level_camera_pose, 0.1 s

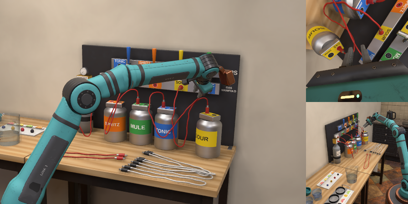R 219 409 1838, -6 67 74, -53 -65 55, 24. Camera 1493, 1 24 97, 100 -3 0
R555602709494567574447435555024

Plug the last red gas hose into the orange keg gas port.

R541607706502578562455445570024
